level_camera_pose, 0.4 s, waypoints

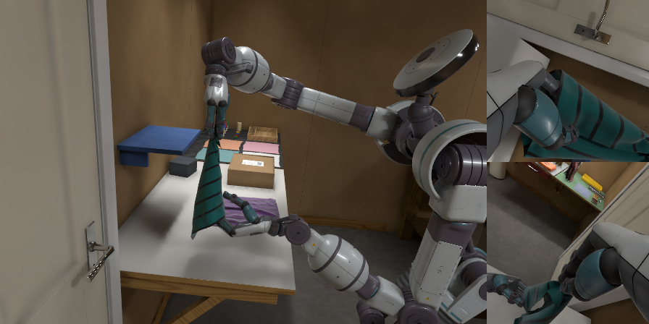R -60 243 981, 0 100 0, -7 0 -100, 0, tips 20 50 153, 30 60 154, 5 61 154. L -34 463 978, -72 -57 40, 69 -58 43, 20, tips 21 -35 153, 30 -78 154, 6 -74 155. Base. Camera 1509, 2 32 95, 100 -7 0
R485561495500600500493500400000t500500500i500500500m500500500 L491616495428443540569442543020t500500500i500500500m500500500 B500500500

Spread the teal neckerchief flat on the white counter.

R485561495500600500492500400001t505531486i499482491m501490495 L491616495427444539568441543007t500493500i500506500m500508500 B500499500
